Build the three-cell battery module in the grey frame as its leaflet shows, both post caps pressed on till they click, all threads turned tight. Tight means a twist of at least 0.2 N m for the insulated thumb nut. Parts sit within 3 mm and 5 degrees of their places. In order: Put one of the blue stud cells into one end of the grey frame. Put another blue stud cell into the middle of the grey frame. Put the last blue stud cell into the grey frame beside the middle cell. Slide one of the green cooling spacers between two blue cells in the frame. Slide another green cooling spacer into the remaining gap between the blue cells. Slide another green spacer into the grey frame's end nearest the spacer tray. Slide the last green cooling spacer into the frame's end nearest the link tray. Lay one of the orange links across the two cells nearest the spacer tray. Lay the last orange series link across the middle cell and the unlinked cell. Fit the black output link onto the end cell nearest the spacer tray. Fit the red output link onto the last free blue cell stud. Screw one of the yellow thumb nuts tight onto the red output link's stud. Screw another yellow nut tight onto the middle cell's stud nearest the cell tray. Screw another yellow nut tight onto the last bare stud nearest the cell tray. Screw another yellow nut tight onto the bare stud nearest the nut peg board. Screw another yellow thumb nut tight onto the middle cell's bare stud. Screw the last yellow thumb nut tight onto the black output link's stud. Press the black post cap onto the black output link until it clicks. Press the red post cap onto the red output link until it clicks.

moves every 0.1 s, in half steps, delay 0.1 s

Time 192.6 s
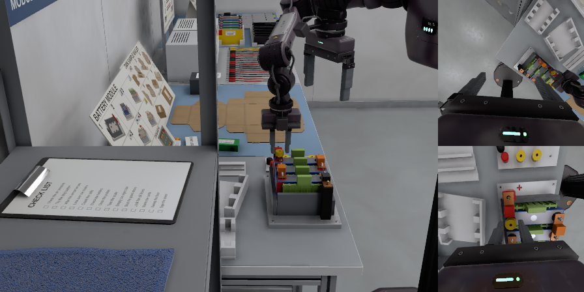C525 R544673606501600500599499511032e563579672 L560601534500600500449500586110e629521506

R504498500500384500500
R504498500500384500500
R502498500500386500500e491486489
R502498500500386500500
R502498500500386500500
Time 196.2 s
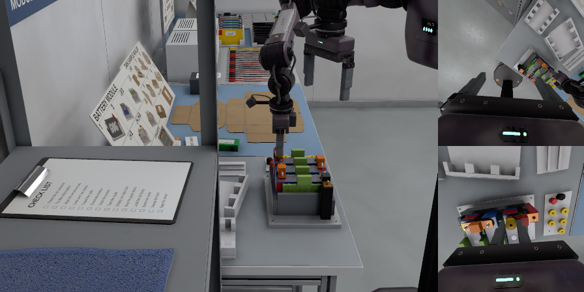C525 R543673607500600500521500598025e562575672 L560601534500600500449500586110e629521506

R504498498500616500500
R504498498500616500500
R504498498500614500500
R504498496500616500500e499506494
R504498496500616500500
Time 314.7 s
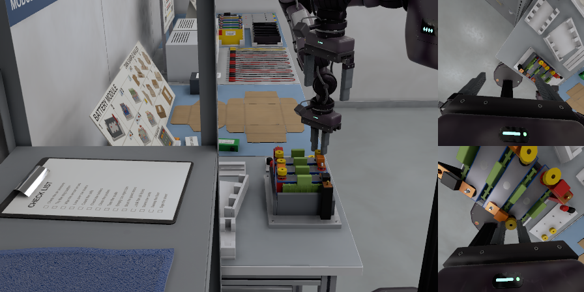C525 R573673605500600500453500588024e562575672 L560601534500600500449500586110e629521506

R504498498500614500500
R504498498500614500500
R504498498500616500500
R504498498500616500500
R504498498500614500500e500504498
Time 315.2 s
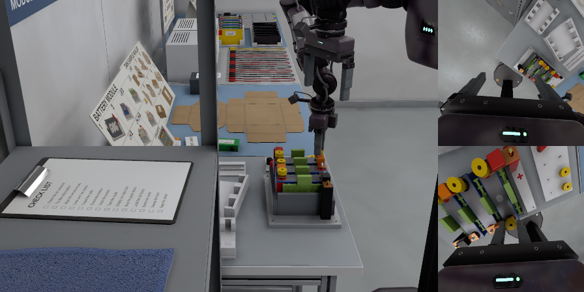C525 R573673605500600500549500587024e563577673 L560601534500600500449500586110e629521506

R504498496500616500500
R504498496500616500500
R504498496500616500500
R504498498498614500500
R504498498498614500500e504504502
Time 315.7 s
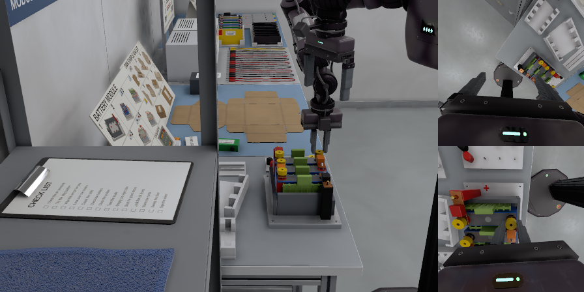C525 R573673606500600500599500484024e565580674 L560601534500600500449500586110e629521506

R504498496500612500510
R502498496500592500508
R502498498498556500500
R502498498498486500500
R502496498500418500500e494492495
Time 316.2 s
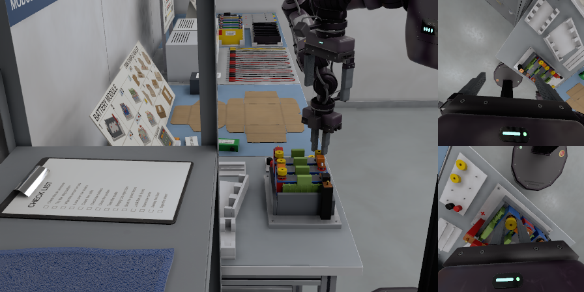C525 R573673605500600500574500433032e565581675 L560601534500600500449500586110e629521506

R502496500500388500500
R504498500500384500500
R504500500500384500500
R502498498500386500500e493492491
R502498498500384500500
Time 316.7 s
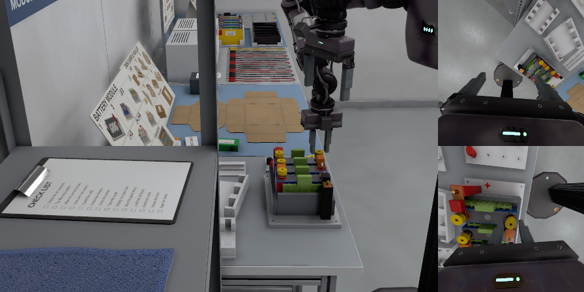C525 R573673605500600500597500525032e564579674 L560601534500600500449500586110e629521506

R502498498500384500500
R504498500500386500500e494492495
R504498500500386502500
R504498500500384502500
R502498500500384500500e493488493
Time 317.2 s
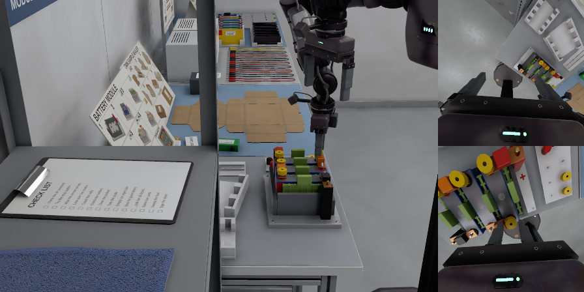C525 R573673605500600500521500598032e563577673 L560601534500600500449500586110e629521506

R502500500500386500500
R502498500500386500500
R502498500500386500500
R502498498500386500500
R502498498500384500500e493490491
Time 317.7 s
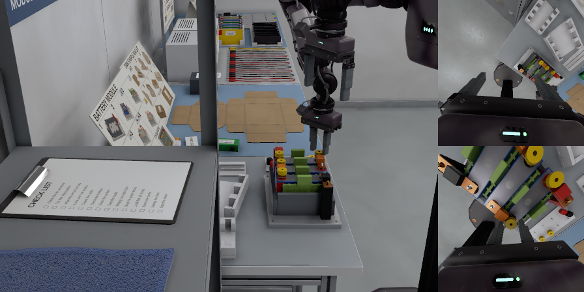C525 R573673605500600500422500562032e562575672 L560601534500600500449500586110e629521506

R504498500500384500500
R504498500500384500500
R502500500500384500500
R502500500500386500500e493486493
R502498498500390500483
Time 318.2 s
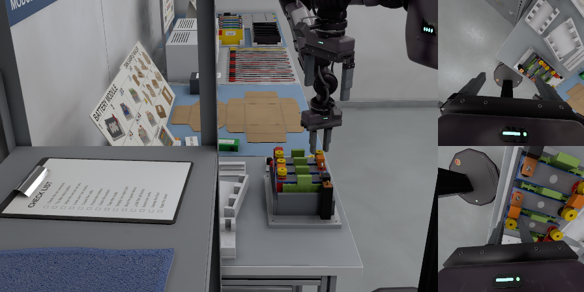C525 R573673605500600501410500457032e561573671 L560601534500600500449500586110e629521506

R504498498500410500500
R504500500500436500500
R502498500500466500500
R502498500500488500500
hold
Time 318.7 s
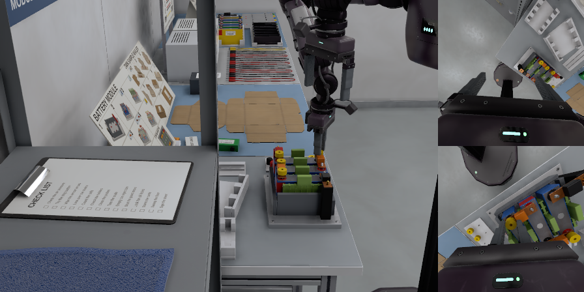C525 R573673605500600500452500412025e560570670 L560601534500600500449500586110e629521506

hold
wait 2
R502498500500550500500
R502498500500600500500
R502498500500614500500
R502498500502614500500e500508498
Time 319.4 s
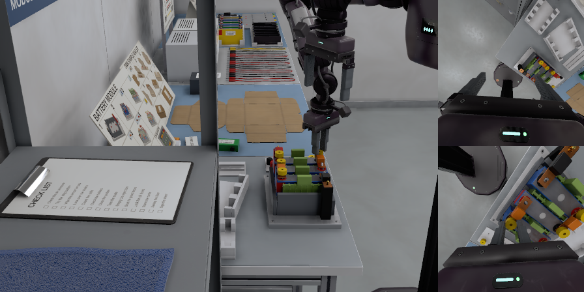C525 R573673605500600500417500445025e561572671 L560601534500600500449500586110e629521506

R502498500502616500500
R504498500500616500500
R504498500500616500500e502506500
R504498498500614500500
R504498498500614500500
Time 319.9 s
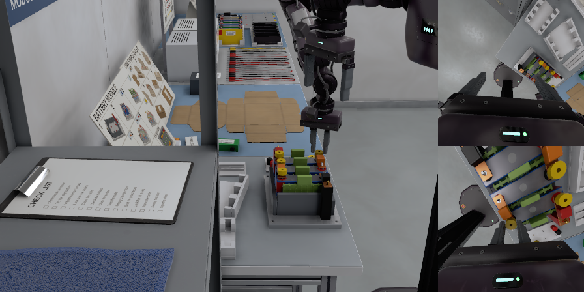C525 R573673605500600500419500559025e562574672 L560601534500600500449500586110e629521506

R504498498500616500500
R504498498500616500500
R504498498500616500500e502506502
R504498498500614500500
R504498498500614500500
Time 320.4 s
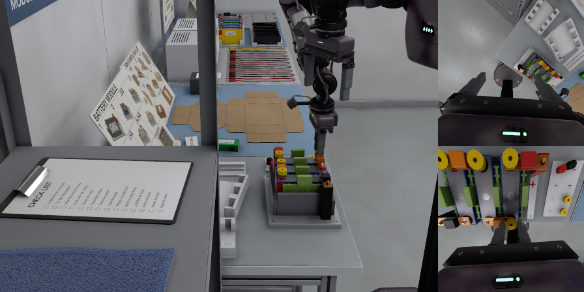C525 R573673605500600500517500599025e563577673 L560601534500600500449500586110e629521506

R504498498500616500500e500504498
R504498498500616500500
R504498498500616500500
R504498496498616500500
R504498498498614500500
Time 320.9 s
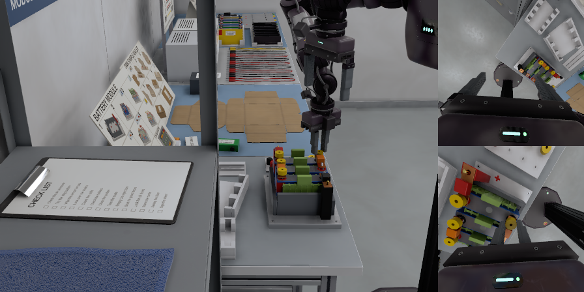C525 R573673605500600500596500528025e564579674 L560601534500600500449500586110e629521506

R504498498500614500500
R504498498500616500500e500504498
R504498496500612500510
R504498498500590500507
R502498498500556500500
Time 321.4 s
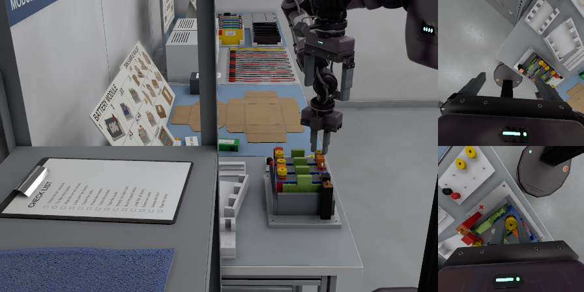C525 R573673605500600500578500437025e565580674 L560601534500600500449500586110e629521506

R502498498500486500500
R504496498500418500500
R504496500500388500500e494490497
R502498500500384500500
R502498500500384500500
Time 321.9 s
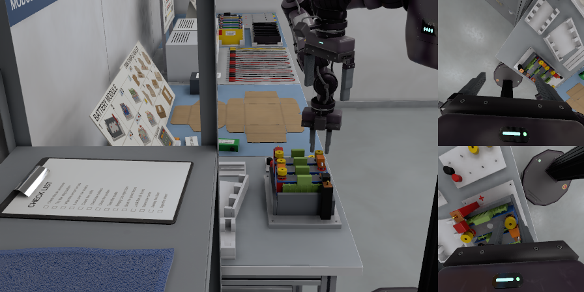C525 R573673605500600500600500491032e564579674 L560601534500600500449500586110e629521506

R502500500500384500500
R502500500500386500500e492488495
R502498498500386500500
R504496498500384500500
R504498500500384500500
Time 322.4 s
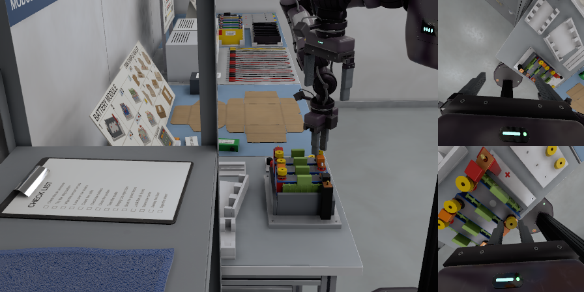C525 R573673605500600500561500579032e563577673 L560601534500600500449500586110e629521506

R502498500498386500500
R502498500498386500500e494486497
R504500500500384502500
R502498498500384502500
R502498498500386500500
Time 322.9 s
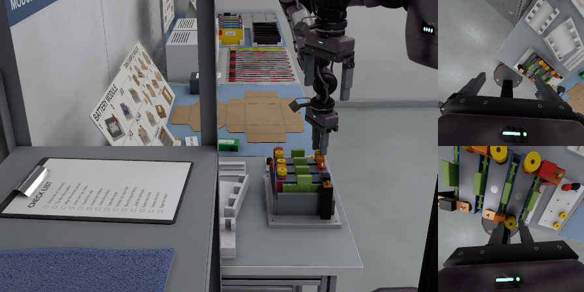C525 R573673605500600500446500584032e562575672 L560601534500600500449500586110e629521506

R502498500500386500500
R502498500500386500500
R504498500500384500500e493488491
R504500500500384500500
R502500498500386500500
